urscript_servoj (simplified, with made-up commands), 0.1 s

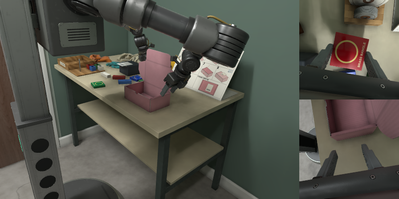R joints 65 45 -87 109 -56 -1 50, 439 -162 122, -7 53 -85, 99 12 0, 56. L joints 79 32 -115 63 -41 -5 -60, 680 344 64, 34 -3 -94, -8 -100 0, 71. Torso joints 840. Base. Camera -177 -891 521, 52 74 -42, 83 -56 3
right: servoj([1.1410, 0.7882, -1.5137, 1.8977, -0.9789, -0.0150, 0.8702])
right: rq_move(126)
left: servoj([1.3858, 0.5546, -2.0043, 1.0990, -0.7203, -0.0892, -1.0475])
left: rq_move(92)
set_torso([0.840])
set_base([0.000, 0.000, 0.0000])

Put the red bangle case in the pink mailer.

right: servoj([1.1406, 0.7879, -1.5139, 1.8968, -0.9789, -0.0150, 0.8696])
left: servoj([1.4822, 0.6365, -1.9936, 1.3851, -0.8243, -0.2054, -0.8964])
left: rq_move(102)
set_base([0.000, 0.000, -0.0001])
